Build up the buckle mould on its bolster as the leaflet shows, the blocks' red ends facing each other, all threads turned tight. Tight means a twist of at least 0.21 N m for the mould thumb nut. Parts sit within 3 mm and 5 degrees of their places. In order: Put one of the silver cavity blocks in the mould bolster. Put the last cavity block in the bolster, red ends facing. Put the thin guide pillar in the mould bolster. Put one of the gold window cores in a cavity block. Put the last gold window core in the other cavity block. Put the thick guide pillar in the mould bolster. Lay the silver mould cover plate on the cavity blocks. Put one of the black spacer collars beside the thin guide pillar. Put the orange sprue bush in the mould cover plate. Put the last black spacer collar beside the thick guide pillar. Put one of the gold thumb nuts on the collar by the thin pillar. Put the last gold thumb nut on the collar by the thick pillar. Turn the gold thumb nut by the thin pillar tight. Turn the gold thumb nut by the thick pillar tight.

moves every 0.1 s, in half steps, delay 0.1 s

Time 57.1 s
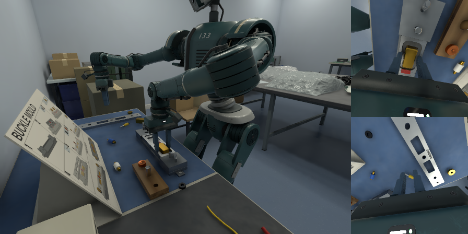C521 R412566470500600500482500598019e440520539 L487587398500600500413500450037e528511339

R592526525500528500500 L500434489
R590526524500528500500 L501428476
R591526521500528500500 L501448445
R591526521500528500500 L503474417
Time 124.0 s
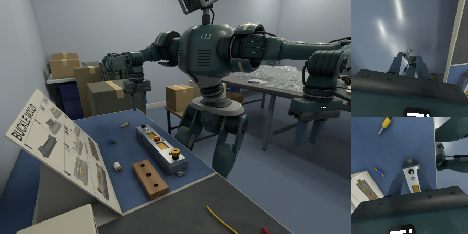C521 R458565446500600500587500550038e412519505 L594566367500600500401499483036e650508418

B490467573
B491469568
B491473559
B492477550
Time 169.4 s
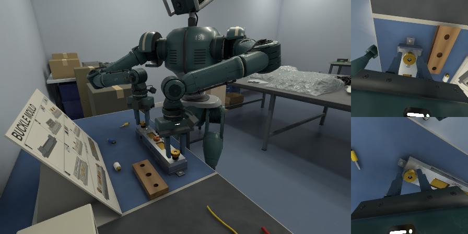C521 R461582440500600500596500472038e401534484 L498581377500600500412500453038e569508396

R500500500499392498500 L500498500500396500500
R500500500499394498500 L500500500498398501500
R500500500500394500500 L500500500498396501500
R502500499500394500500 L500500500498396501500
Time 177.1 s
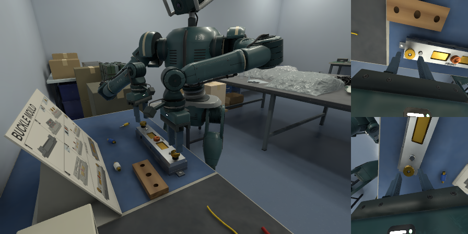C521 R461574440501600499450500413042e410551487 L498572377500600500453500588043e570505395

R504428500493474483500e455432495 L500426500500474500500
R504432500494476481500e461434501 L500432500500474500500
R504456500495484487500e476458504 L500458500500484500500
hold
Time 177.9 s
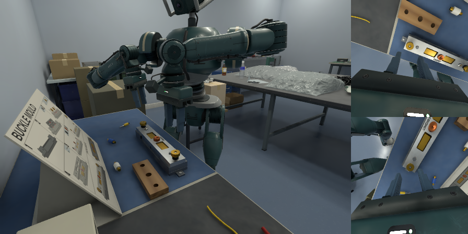C521 R462558440515599495468500405042e400535485 L498557377500600500437500578043e571495396

hold
hold
hold
hold
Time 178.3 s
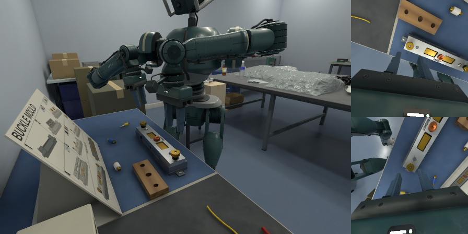C521 R462558440515599495468500405042e400535485 L498557377500600500437500578043e571495396

hold
hold
hold
hold
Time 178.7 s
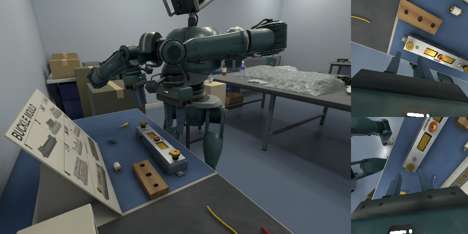C521 R462558440515599495468500405042e400535485 L498557377500600500437500578043e571495396

done
